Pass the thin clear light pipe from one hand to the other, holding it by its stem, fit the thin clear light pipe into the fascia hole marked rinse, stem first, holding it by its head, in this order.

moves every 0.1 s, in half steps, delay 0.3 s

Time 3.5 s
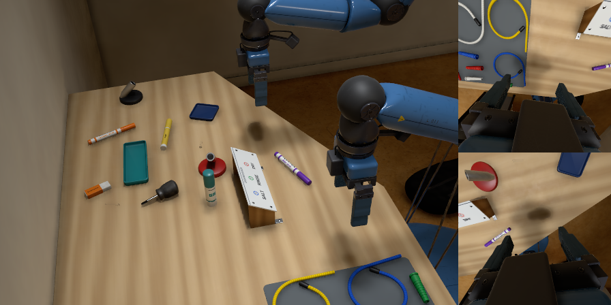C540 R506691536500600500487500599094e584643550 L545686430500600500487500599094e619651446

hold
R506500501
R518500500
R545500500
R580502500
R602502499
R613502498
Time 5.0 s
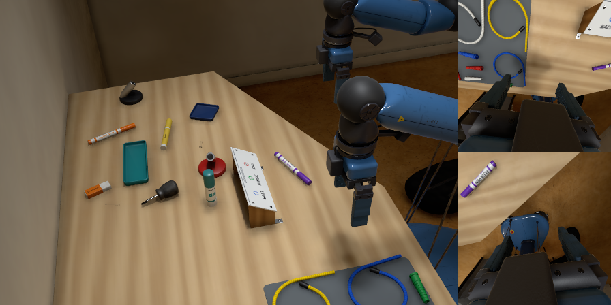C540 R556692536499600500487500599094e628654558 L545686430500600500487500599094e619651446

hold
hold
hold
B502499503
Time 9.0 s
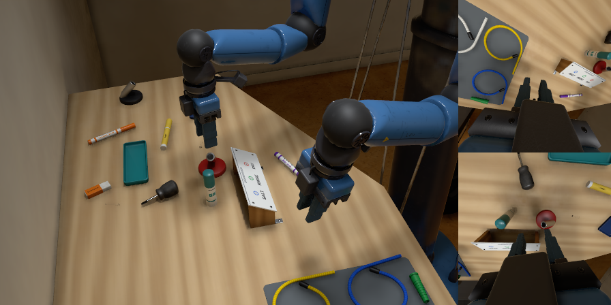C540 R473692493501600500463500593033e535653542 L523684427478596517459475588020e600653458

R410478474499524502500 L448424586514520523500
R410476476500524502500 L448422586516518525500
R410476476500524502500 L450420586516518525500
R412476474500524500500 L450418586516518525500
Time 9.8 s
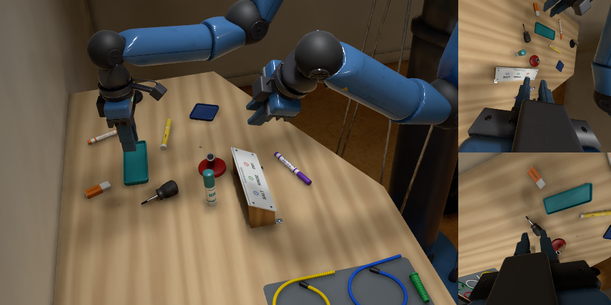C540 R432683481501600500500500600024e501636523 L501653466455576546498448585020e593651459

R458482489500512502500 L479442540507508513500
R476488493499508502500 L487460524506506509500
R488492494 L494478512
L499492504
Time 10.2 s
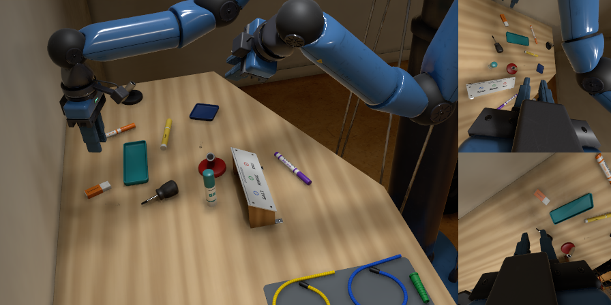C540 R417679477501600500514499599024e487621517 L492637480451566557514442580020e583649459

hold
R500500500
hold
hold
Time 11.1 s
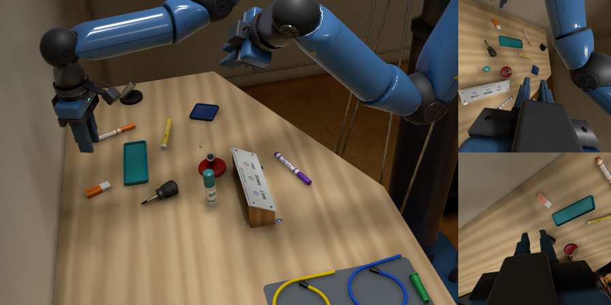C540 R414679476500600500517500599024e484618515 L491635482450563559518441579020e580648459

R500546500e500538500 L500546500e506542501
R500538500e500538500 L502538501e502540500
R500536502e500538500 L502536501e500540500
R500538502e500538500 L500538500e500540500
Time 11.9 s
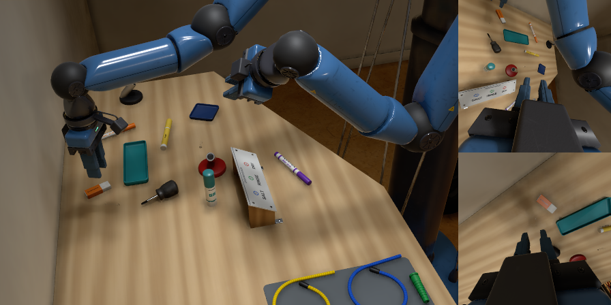C540 R414698476500600500517500599024e484634515 L491653482450563559518441579020e581665460

R502538500e500538500 L502536500e500538500
R502536500e500538500 L500536500e500538500
R500536500e500538500 L500536500e500538500
R500532500e500538500 L500532502e498538499
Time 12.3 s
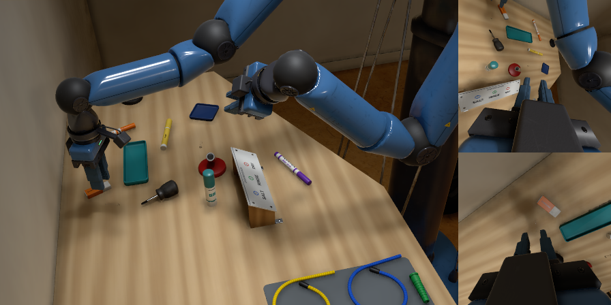C540 R414706476500600500517500599024e484643515 L491661482450563559518441579020e581674460

R500524500e500538500 L500524502e493536497
R500514500e500526500 L500514500e493524497
hold
hold
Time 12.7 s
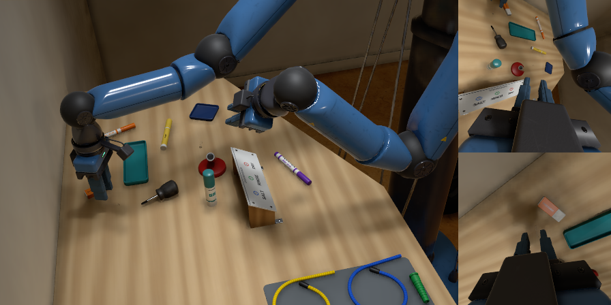C540 R414714476500600500517500599024e484651515 L491670482450563559518441579020e581682460

hold
hold
hold
R500502502
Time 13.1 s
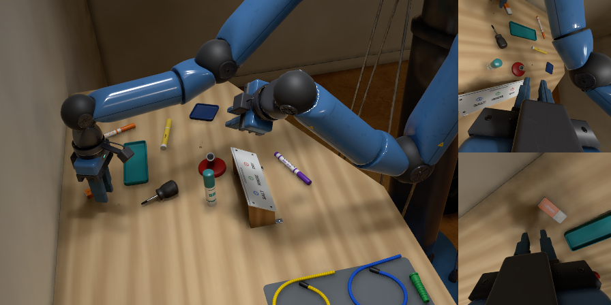C540 R414715476500600500517500599024e484655515 L491671482450563559518441579020e580685459

R500508502
R500518502
R500524502
R501528504
R501528504500502500500
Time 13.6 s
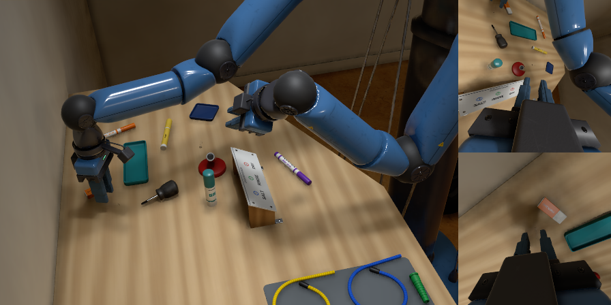C540 R414716476500600500517500599024e484655516 L491671482450564559518441579020e580685459

R500520502
R500510500
hold
hold
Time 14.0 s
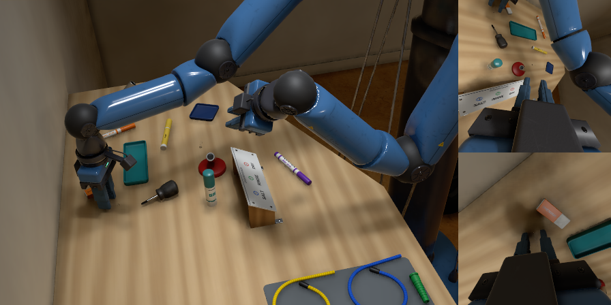C540 R414723477500600500517500599024e484655516 L491671482450564559518441579020e580685459

L500500500
R500502500500500500476
hold
hold
hold
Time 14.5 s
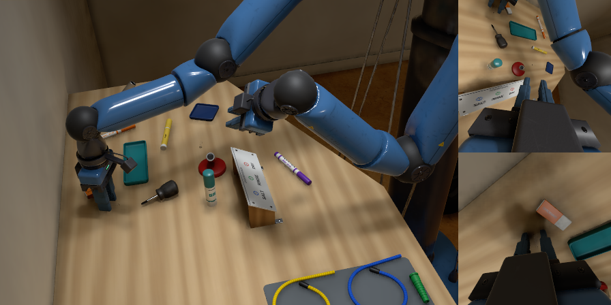C540 R414723477500600500517500598024e483654516 L491671482450563559518441579020e580685459

hold
hold
hold
hold
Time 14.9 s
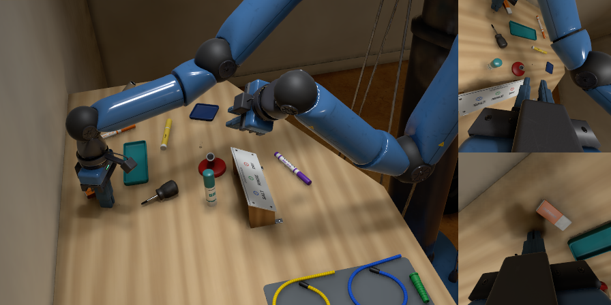C540 R414723477500600500517500598002e483654516 L491671482450564559518441579020e580685459

R500492500
R502478500
R502456500
R502442501
R514434507500506500500
R527434512496512499500
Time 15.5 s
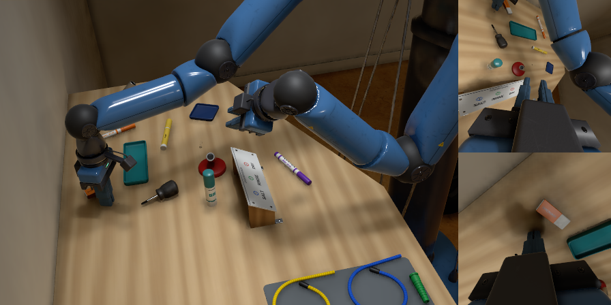C540 R414721477500600500517500598002e484655516 L491671482450564559518441579020e580685459

R545446516488518501500
R561460523480526503500
R575474530472532503500
R583480532465536500500 L500500502
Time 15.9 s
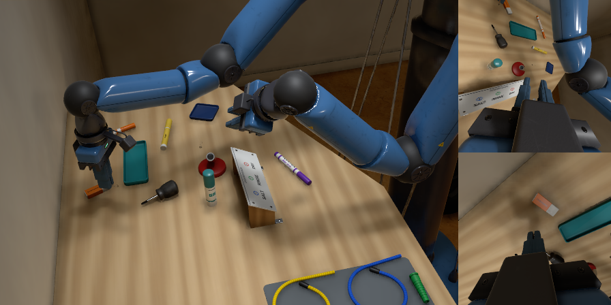C540 R417707478499600498522502598002e487659518 L491671482450563559518441579020e580685459

R590484532463538498500 L497504505
R592484532460538497500 L492510510
R592482532457536494500 L488516517
R590482532456536490500 L484520520
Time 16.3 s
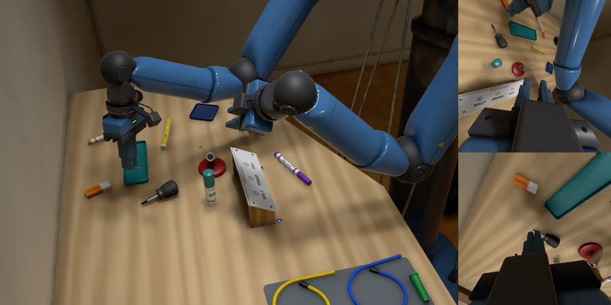C540 R433700484494597478543522587002e502676529 L491671482450563559518441579020e580685459

R590482532456534488500 L482522521
R590480532456532488500 L483522523
R585478529456528486500 L482522521
R578480527458524485500 L482522521
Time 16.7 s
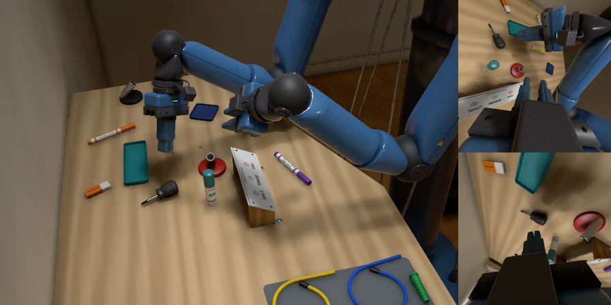C540 R453696491488587451566544561002e524688543 L488674486450564559518441579020e580685461

R558486521468520487500 L484520518
R538490514479512490500 L489516513
R520496508488506494500 L494508508
L497504503
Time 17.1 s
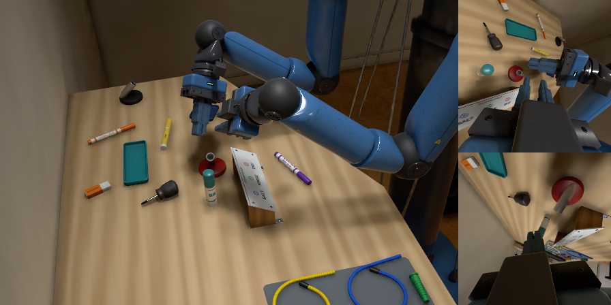C540 R472691498482568429581551529002e550691552 L484679491450564559518441579020e580685462

R500500500498500500500
hold
hold
hold
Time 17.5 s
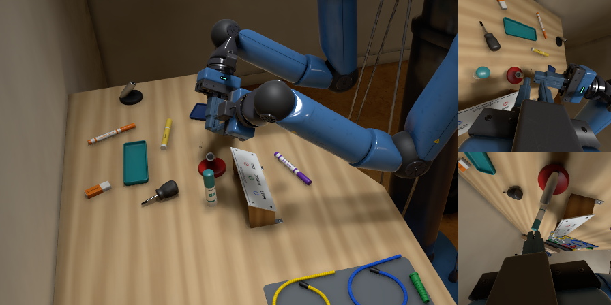C540 R477690500481562424585550519002e559691553 L482682493450564559518441579020e580685463

L499500502
L497502503
L496506507
L493510512
L491512512
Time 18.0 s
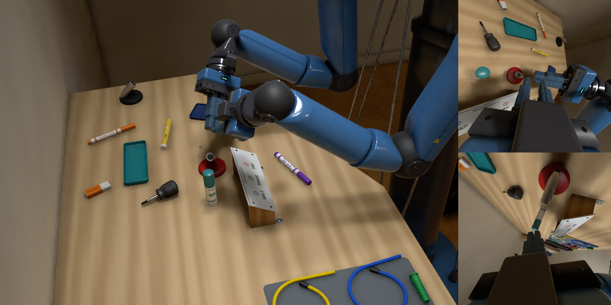C540 R477690500481561423584550519002e559691553 L482682493450564559518441579020e580685463

L491512512
L494508510
hold
L500500500
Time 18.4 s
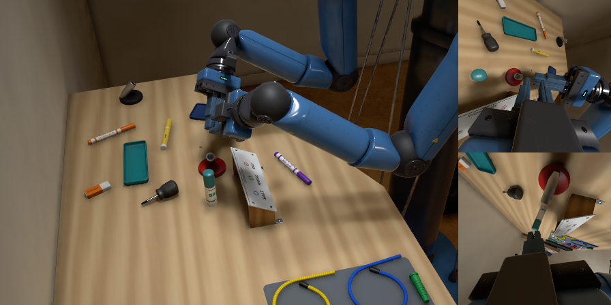C540 R477690500481561423584550519002e559691553 L480684495450564559517441579020e579685464

L500500500500500502480
hold
hold
hold
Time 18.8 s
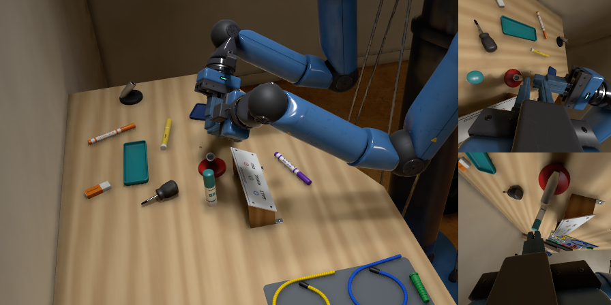C540 R477690500481561423584550519002e559691553 L480685496450564559518441579020e579685464

hold
hold
hold
hold
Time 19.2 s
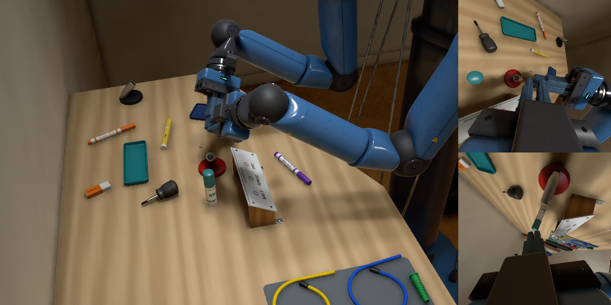C540 R477690500481561423584550519002e559691553 L479685496450563559518441579005e580685464

R500500500500500500516
hold
hold
hold
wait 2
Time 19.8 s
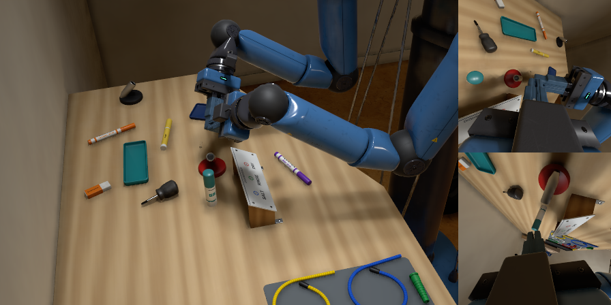C540 R477690500481561423585550519010e559691553 L479685496450563559518441579004e580685464

R502498501
R503494505
R503490512
R505484519
R505482523 L505502497496498499500
R505480523 L512506491491496496500
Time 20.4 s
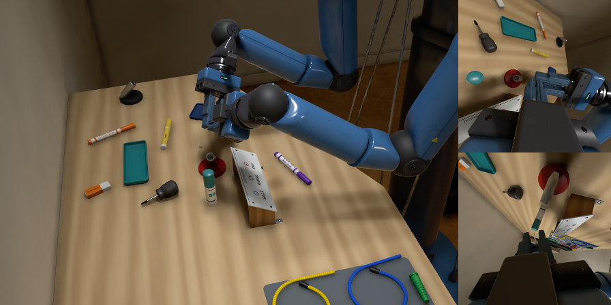C540 R478690500481561423584550519018e560691553 L479685496450563559518441579004e580685464

R507482523 L523510484483492496500
R507484521 L533512476474486496500
R503488514 L540514470472482494500
R502494508 L544514467470482493500
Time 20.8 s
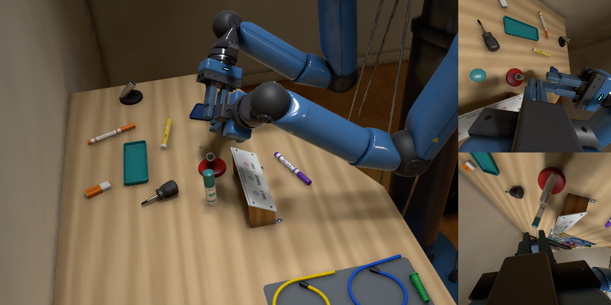C540 R479686505481561423584550519018e559691552 L481686495450566556516443581004e580686465

L544514467468484493500
L544516467468484493500
L544516467468482493500
L544518467468482493500
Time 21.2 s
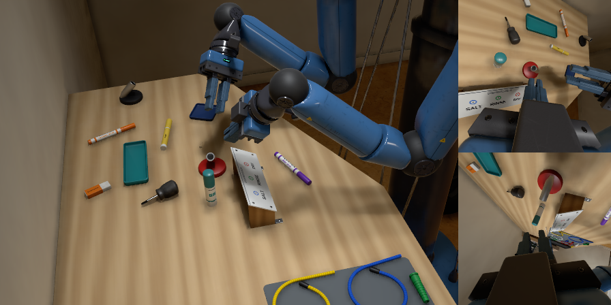C540 R480683509481561423584550519018e558691551 L489689489447577535504461592004e587688466

R500498500 L536522469470484493500
L527524473474486494500
L518522481483490496500
L506518488491494498500
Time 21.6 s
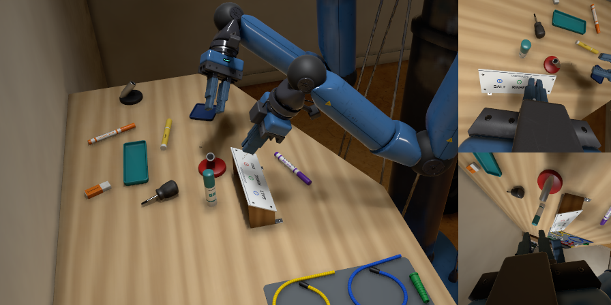C540 R480683509481561423584550519018e558691551 L499693481448585507489485598004e594689468

L497514495
L498508499
L498504500
hold
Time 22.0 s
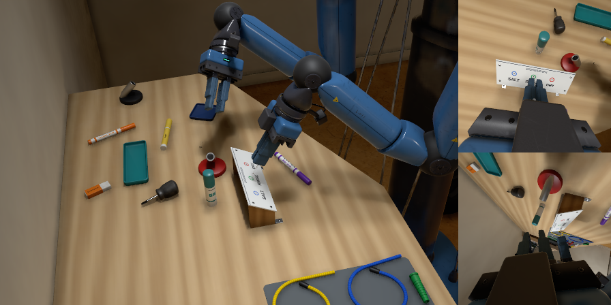C540 R479683509481561423584550519018e558691551 L503697477451587491481500598004e597690469

hold
hold
L500500500
L498502499
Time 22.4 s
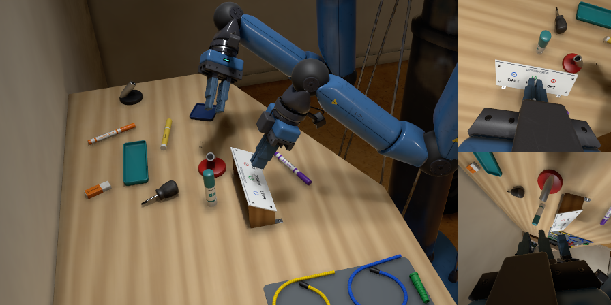C540 R479683509481561423584550519018e558691551 L502699477451587491481500598004e597690469

hold
L498502500
L498504500
L498506499
L498506499
L498504500
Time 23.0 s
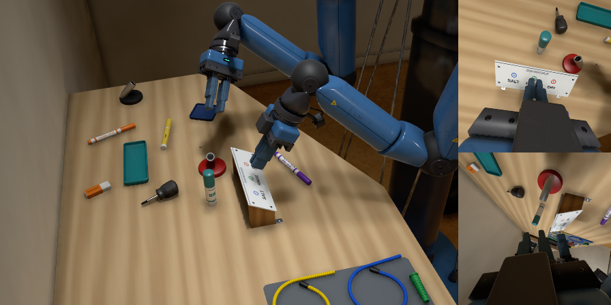C540 R479683509481561423585550519018e558691551 L502699476451587491481500598004e597690469

L498502500
hold
hold
L500502500
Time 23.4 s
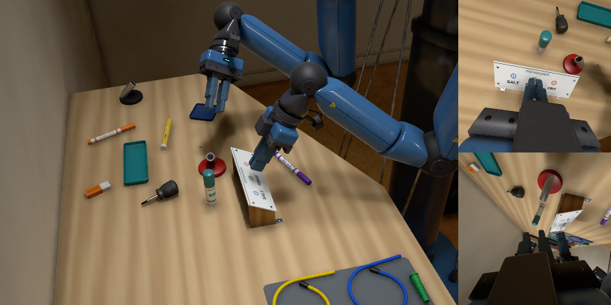C540 R479683509481561423584550519018e558691551 L501700476451587491481500598004e598690469

L498504500
L496508499
L491514498
L489518498
L489518498
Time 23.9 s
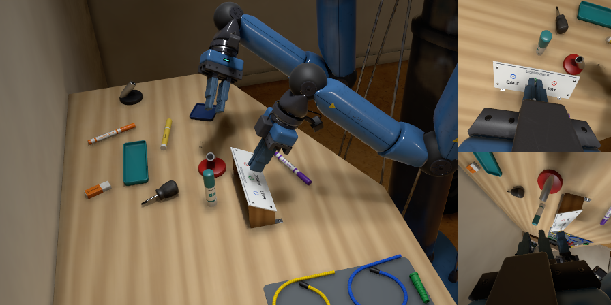C540 R479683509481561423584550519018e558691551 L501701476451587491481500598004e598690469

L491516498
L491514498
L494510499
L498506499
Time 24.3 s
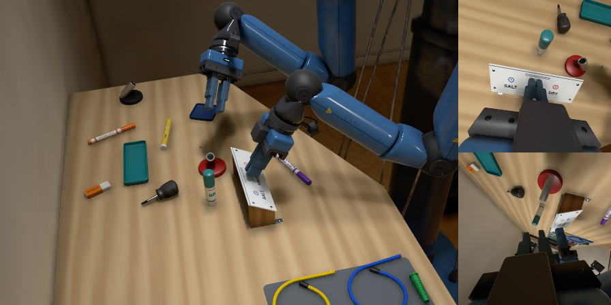C540 R479683509481561423585550519018e558691551 L499705476451587491481500598004e598690468

hold
hold
L498502499500500498516
hold
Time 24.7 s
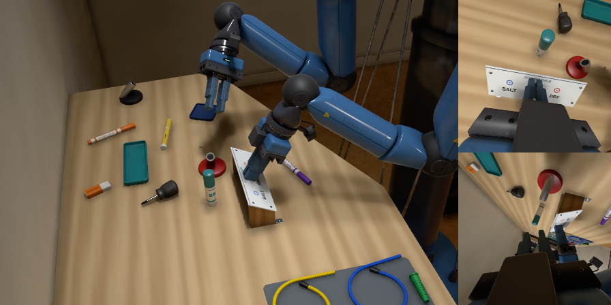C540 R480683509481561423584550519018e558691551 L498707476451587491481500598004e598690468

hold
hold
L500500500
L504494501
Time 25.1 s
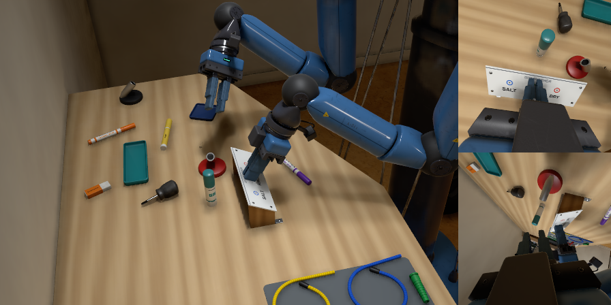C540 R480683509481561423584550519018e558691551 L498707476452587491481500598010e597690468

L509486502
L517472502
L524458505
L526454506
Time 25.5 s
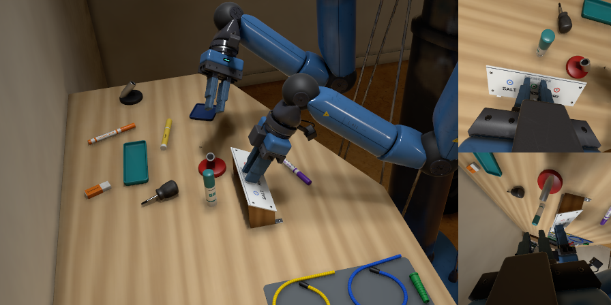C540 R479683509481561423585550519018e558691551 L498706476452587491481500598020e597690468

L526456504
L522460505
L517464504
L511478502
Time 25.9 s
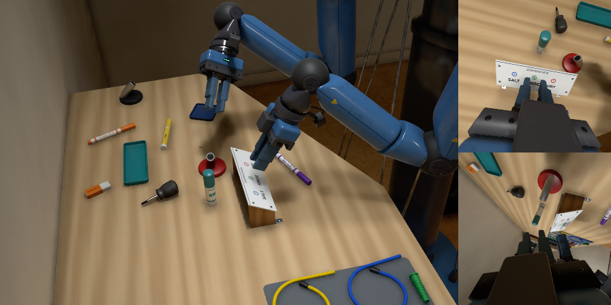C540 R479683509481561423584550519018e558691551 L503697477451587491481500598020e597690469

L504492501
hold
hold
hold
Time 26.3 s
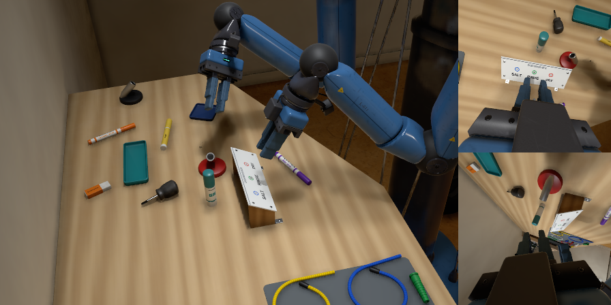C540 R479683509481561423584550519018e558691551 L507691477452587491481500598020e596690469

hold
hold
hold
hold
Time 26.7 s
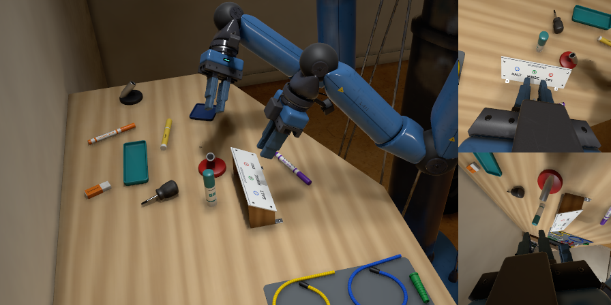C540 R479683509481561423584550519018e558691551 L507691477452587491481500598020e596690469

hold
hold
hold
hold
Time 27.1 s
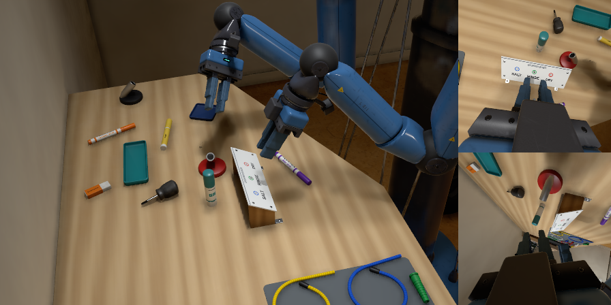C540 R479683509481561423584550519018e558691551 L507691477452587491481500598020e596690469

done
